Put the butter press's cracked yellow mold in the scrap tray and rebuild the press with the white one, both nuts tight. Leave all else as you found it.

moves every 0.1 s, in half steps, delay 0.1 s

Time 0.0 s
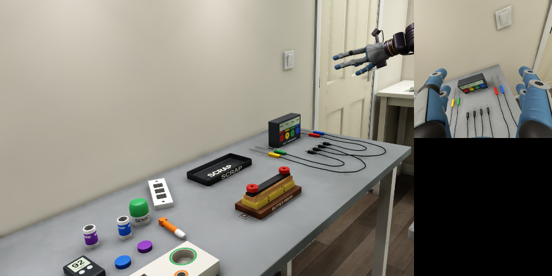C518 R634543577437538567577528557126t518426647i518574647m482574647r482426647e677475451

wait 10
B500503500
B500511500
B500522500
B500534500
B500544500
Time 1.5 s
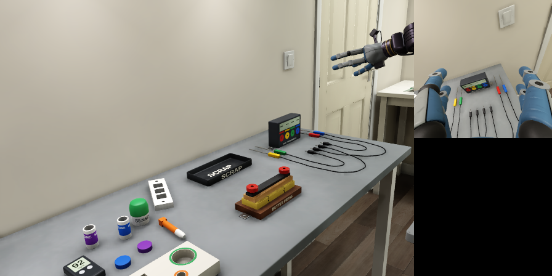C518 R630543573437538567577528557126t518426647i518574647m482574647r482426647e674475448

B500552500
B500559500
B500564500
B500568500
B500569500
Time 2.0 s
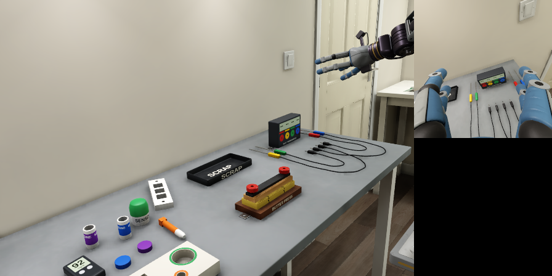C518 R608543552437538567577528557126t518426647i518574647m482574647r482426647e654475429

B500568501
B500565501
B500561500
B500555500
B500547500
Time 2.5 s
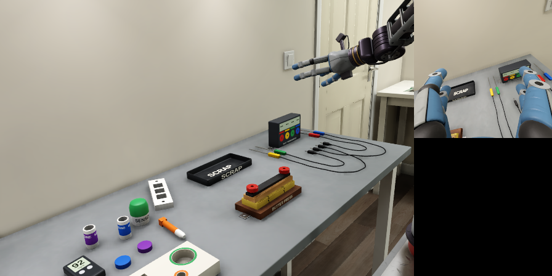C518 R582543528437538567577528557126t518426647i518574647m482574647r482426647e628475404

B500537500
B500527500
B500516500
hold
hold
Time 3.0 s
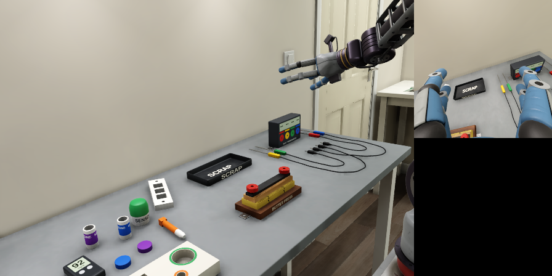C518 R571543517437538567577528557126t518426647i518574647m482574647r482426647e615475392

R495514490t500501500 B500500500
R489528479498498499500t500504500i500496500m500496500r500504500
R481542467491492495500t500507500i500493500m500493500r500507500
R477552461484482487500t500510500i500490500m500490500r500510500
R477552461477474482500t500510500i500490500m500490500r500510500
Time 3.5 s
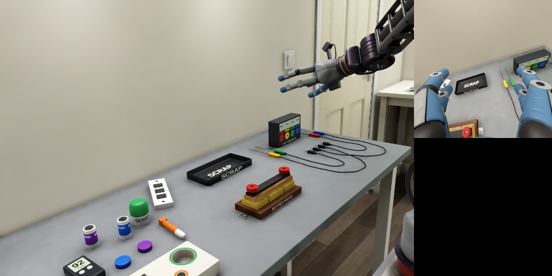C518 R568549512435543563576528559121t518432647i518568647m482568647r482432647e615475391

R479546466475470477500t500509500i500489500m500489500r500511500
R480544469472466472500t500506500i500489500m500489500r500511500
R479548466473462466500t500505500i500489500m500489500r500511500
R475554465473460459500t500505500i500489500m500489500r500511500
R472554461474458456500t500506500i500489498m500489498r500511498
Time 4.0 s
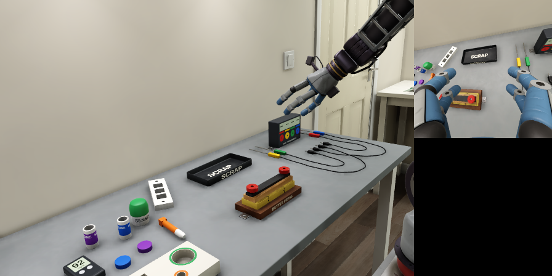C518 R563563502436570530563526573092t518444647i518552647m482552647r482448647e614475399

R473556459480456452500t500507499i500489493m500489493r500511493
R472558457486454447500t500508500i500489489m500489489r500511489
R469562453491452445500t500509497i500490486m500490486r500510486
R467564453496452445500t500509494i500490490m500490490r500510490
R468564451503456448500t500509491i500490494m500490494r500510494
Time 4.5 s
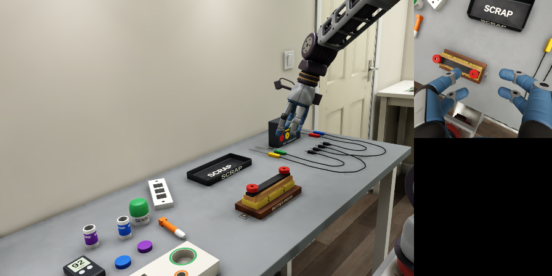C518 R556580489470595499538512592062t518456645i518534634m482534634r482466634e609476412

R469562452507460454500t500509488i500496498m500496498r500504498
R477550461506472468500t500510489i500497499m500497499r500503499
R485536473504486484500t500509493i500496500m500496500r500504500
R494516487t500508497
R498506495t500503501i500499500m500499500r500501500
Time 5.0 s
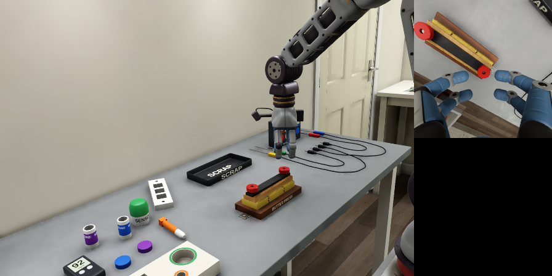C518 R551593480500600500516500599039t518471631i518526631m482526631r482474631e599478417

Ri500491496m500491496r500509496
R500500500t500502500i500499500m500499500r500501500
R499502502i500499501m500499501r500501501
R501520503t500506499i500501502m500501502r500499502
R501538503t500503499i500495499m500495499r500505499
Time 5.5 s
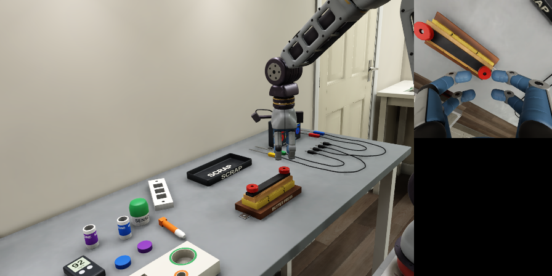C518 R550593480500600500516500599031t518475631i518522630m482522630r482478630e599478417

R500550504t500501500i500499500m500499500r500501500
R500550504t500501499i500498499m500498499r500502499
R501544503t500501501i500502501m500502501r500498501
R502532501t500501500
R500518500500500500500
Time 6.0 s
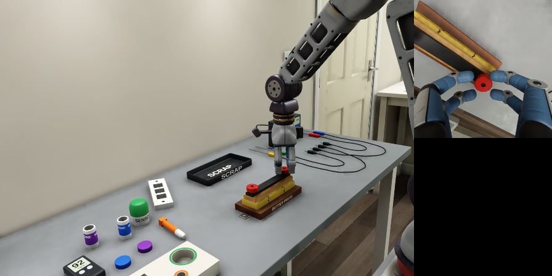C518 R551605480500600500516500599026t518479631i518520630m482520630r482480630e594481424

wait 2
Rt500502500i500498500m500498500r500502500
Rt500505500i500495500m500495500r500505500
Rt500505500i500495500m500495500r500505500
Rt500504500i500495500m500495500r500505500
Rt500503500i500495500m500495500r500505500
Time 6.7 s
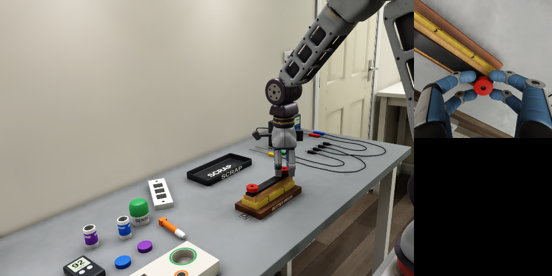C518 R551607480500600500516500599019t518483630i518517631m482517631r482483631e593481425

Ri500495500m500495500r500505500
Rt500503500
Rt500503500i500500499m500500499r500500499
Rt500500499i500496498m500496498r500504498
Rt500503497i500490494m500490494r500510494
Rt500507494i500484490m500484490r500516490
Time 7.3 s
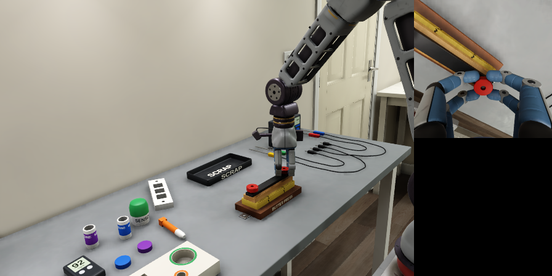C518 R551607480500600500516500599010t518487630i518513631m482513631r482487631e593481425

Rt500509494i500483489m500483489r500517489
Ri500485491m500484491r500516491
Rt500507497i500487493m500486493r500513493
Rt500505498i500489494m500488494r500511495
Rt500504499i500491496m500490495r500509496
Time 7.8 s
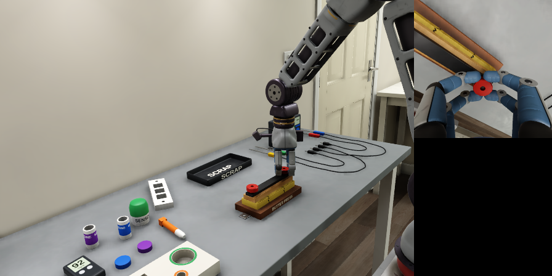C518 R551607481500600500516500599003t519490628i518509629m482509629r482491629e593481425

Rt500502499i500493497m500492496r500507497
R498498499500492500500t500501500i500496498m500495498r500504498
R498498499500454500500t500499500i500497498m500497498r500503499
R498500499500414500500i500497499m500498499r500502499
R498500499500392500500t500499500i500498499m500498499r500502499
R498500499500386500500m500498499
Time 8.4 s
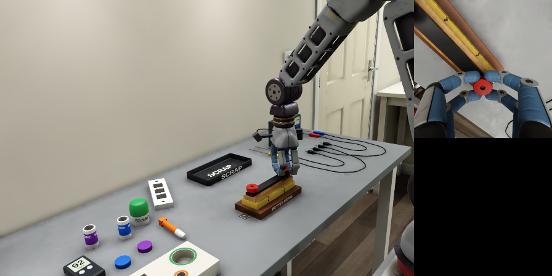C518 R551607481500600500485500599006t519488629i518510630m482510630r482490630e593481425

R498500499500384500500i500497499r500503499
R499500497500384500500t500501500i500496498m500497498r500505498
R501500498500384500500t500502500i500495498m500496498
R500500500500386500500t500502499i500495497
R500500500500386500500
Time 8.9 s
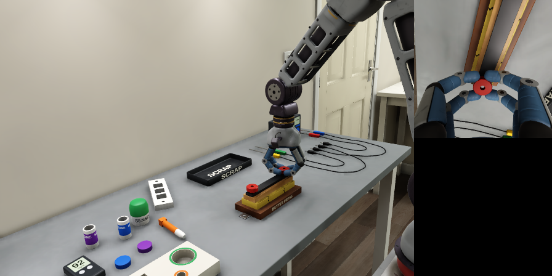C518 R551607481500600500407500537006t519488630i518510630m482510630r482489630e593481425

R500500500500386500500i500495498
R500500500500386500500t500501500i500496498
R500500500500386500500m500497498r500504498
R500500500500386500500
R500500500500386500500m500497499
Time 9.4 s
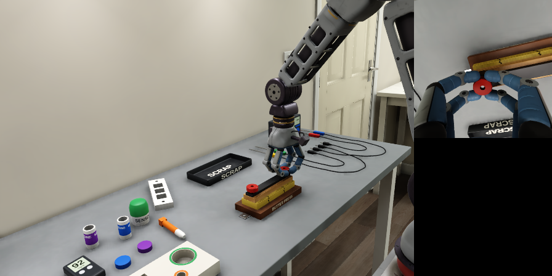C518 R551607480500600500421500439006t519488630i518510630m482510630r482489630e593481425

R500500500500386500500t499500500m500498499r500503499
R500500500500388500500t499500500i500497499
R500502500500388500500t500500499i500499500m500499500r500501500
R500502500500394500500t501500500i500501500m500500499r500499500
R499500502498432499500m500501500
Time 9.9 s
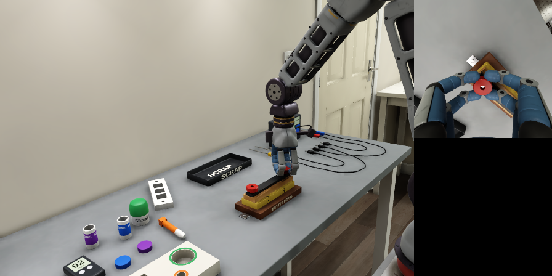C518 R551607480500600500511500401007t518488630i518510630m482510630r482489630e593481425

R499502502498474499500t500499501i500501500r500499500
R500502500t500498500m500502500r500499500
Rt500496500i500502500m500504500r500497500
Rt500492501i500507500m500508500r500493500
Ri500508500m500509500r500492500
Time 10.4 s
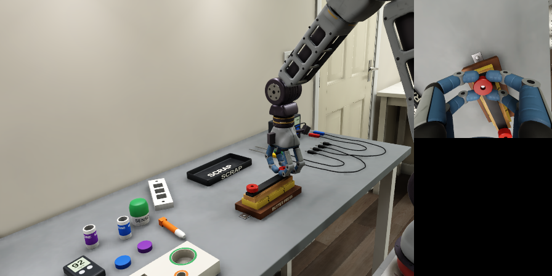C518 R551607480500600500540500409011t519486630i518513630m482512630r482487630e593481425

Rt500497500i500507500m500506500r500495500
R500500500500504500500t500501500i500502500m500501500
R500500500500542500500i500499500r500501500
R500498500500584500500
R500498500500608500500
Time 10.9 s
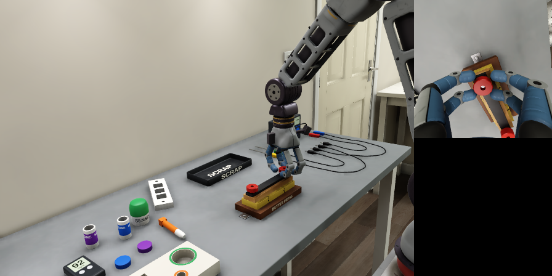C518 R551607480500600500529500404023t519481631i518520630m482519630r482481630e593481425

R500500500500614500500
R500500500501614498500
R500500500501614498500
R500500500500614500500
R500500500500614500500
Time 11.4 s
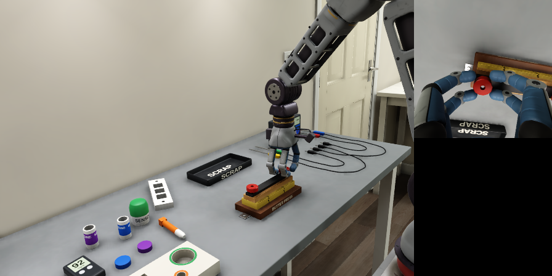C518 R551607480500600500435500424021t519482631i518519630m482519630r482482630e593481425

R500500500500614500500
R500500500500614500500
R500500500500614500500
R500500500500614500500
R500500500501614498500
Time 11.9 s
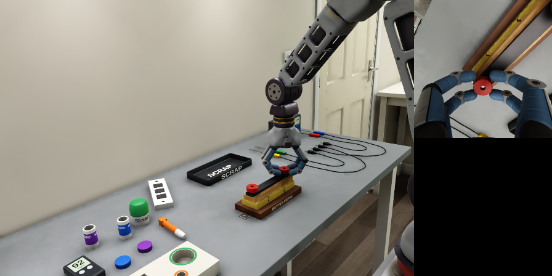C518 R551607480500600500402500518021t519482631i518519630m482519630r482482630e593481425

R500500500501614498500
R500500500500614500500
R500500500500614500500
R500500500500614500500
R500500500500614500500
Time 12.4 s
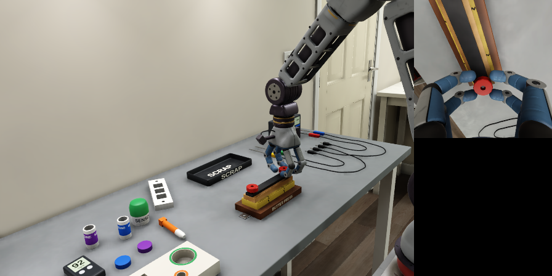C518 R551607480500600500466500594021t519482631i518519630m482519630r482482630e593481425

R500500500502614501500
R500500500501614498500
R500500500500614500500
R500500500500614500500
R500500500500614500500
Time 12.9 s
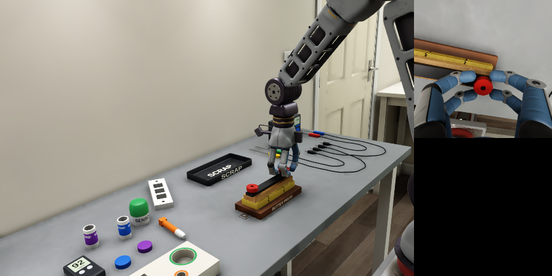C518 R551607480500600500564500577021t519482631i518519630m482519630r482482630e593481425

R499500502501614498500t500501500i500499500m500499500r500501500
R500500500501614498500t500504500i500495500m500496500r500505500
R500500500500614500500m500495500
R500500500500614500500t500504500i500495500r500505500
R500500500500606500500t500503500i500496500m500496500r500504500
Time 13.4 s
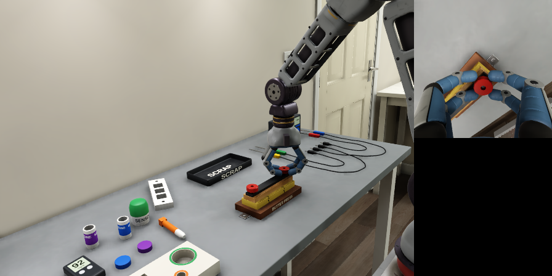C518 R551607481500600500599500484015t519485631i518515630m482516630r482485630e593481425

R500500500500562500500t500499499i500498499m500498499r500502499
R500500500500506500500t500504496i500491495m500491495r500509495
R500500500500448500500t500509493i500484489m500483489r500516489
R500500500500410500500t500508495i500486491m500486491r500514491
R499498502500392500500t500504498i500491494m500492495r500509494
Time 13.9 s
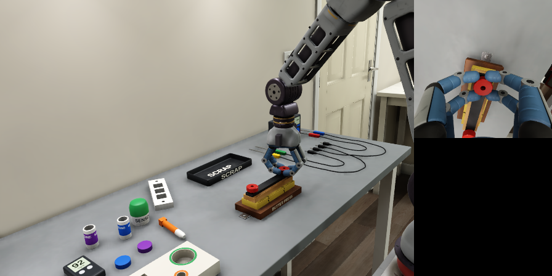C518 R551607480500600500589500454005t519489628i518510629m482510628r482490629e593481425

R499496502500388500500t499502499i500492496m500494497r500508496
R499496502500388500500
R499498502499388502500r500508496
R500498500499388502500t500502499i500493496m500494497r500507496
R500498500500388500500i500495497m500496498r500506497
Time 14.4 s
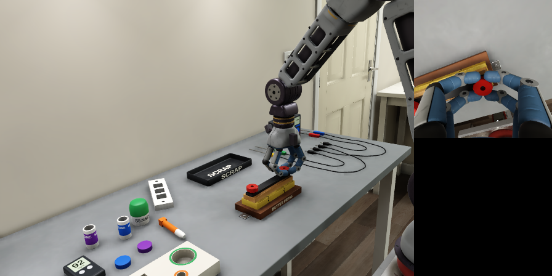C518 R551607481500600500587500550005t518489628i518510629m482509628r482490629e593481425

R500498500500386500500t500501499i500496497r500505497
R498498499500386500500i500497498m500497499r500504498
R500498500500388500500t501500500m500497499
R500498500500388500500r500504498
R500498500500388500500t500501500m500497498
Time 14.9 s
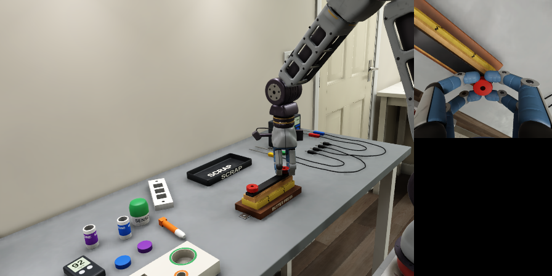C518 R551607481500600500502500600006t518488628i518510629m482510629r482490629e593481425

R500500500500388500500
R500500500498388499500i500496497r500505497
R500498500498388499500
R500498500499388502500
R500498500499388502500
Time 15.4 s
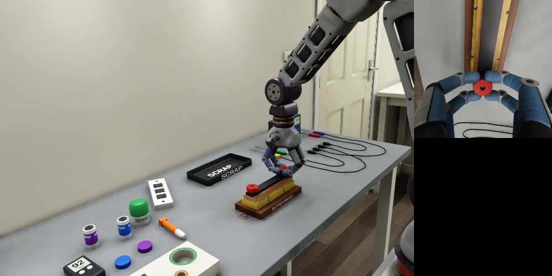C518 R551607481500600500416500554006t518488629i518510629m482510628r482489629e593481425

R500498500500388500500t500501499
R500500500500388500500
R500498500500388500500
R500498500500388500500i500495497m500496498
R500498500500386500500t500502499i500494497r500506497
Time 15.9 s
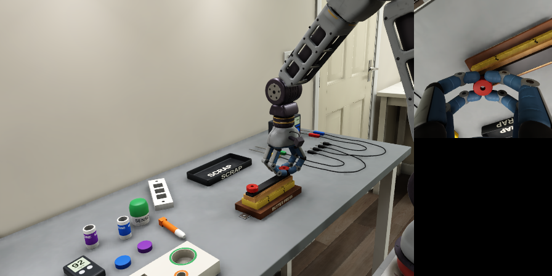C518 R551607480500600500410500457006t518488628i518510629m482510628r482490629e593481425

R500498500500386500500m500495497
R500498500500388500500
R500498500500388500500
R500498500500388500500t500499500i500497498m500498499r500503498
R499498502500392500500t500496501i500503500m500504501r500497500
